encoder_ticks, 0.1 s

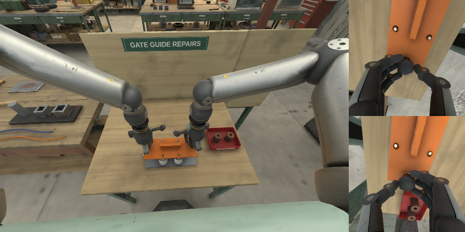R joints 103 29 -113 122 -70 1 166, 417 -111 968, 0 0 -100, 96 27 0, 34, tips 0 -26 145, 23 17 145, 0 26 147, -23 17 146. L joints 119 19 -132 124 -50 6 -164, 415 110 969, 1 1 -100, -99 -15 -1, 34, tips 0 24 144, 23 -17 145, 0 -28 148, -23 -17 146. Torso joints 799. Base. Camera 131 -4 1521, 64 -4 -77, -6 -100 0
3224,2373,763,3436,1255,2062,3932,34,0,-26,145,23,17,145,0,26,147,-23,17,146,3402,2261,544,3457,1481,2118,179,34,0,24,144,23,-17,145,0,-28,148,-23,-17,146,799,0,0,2048

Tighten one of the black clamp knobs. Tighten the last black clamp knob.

3224,2372,760,3433,1257,2063,3890,35,0,-26,144,23,19,145,0,28,147,-23,19,146,3397,2263,547,3456,1476,2117,217,36,0,25,144,23,-19,145,0,-29,147,-23,-18,146,799,0,0,2048
